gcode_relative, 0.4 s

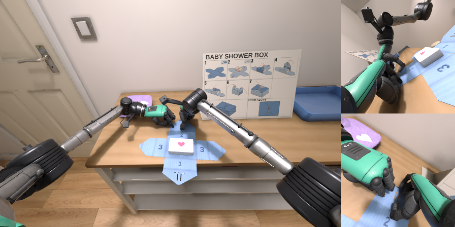R 611 99 9, -10 12 -99, 98 17 -8, 28, tips 17 17 107, 16 77 108, 6 43 75, -10 40 66, -21 39 59. L 587 142 10, 9 -59 -80, -12 79 -60, 0, tips 21 -44 81, 17 -48 125, 6 -44 75, -10 -40 66, -23 -39 60. Base. Camera 167 22 470, 72 21 -66, 24 -97 -4

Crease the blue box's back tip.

T1 G91 G1 X-7.6 Y-1.0 Z-7.4 A0.0 B0.0 C0.0 S27.7
T2 M100 (index) 0.0 1.4 -0.1
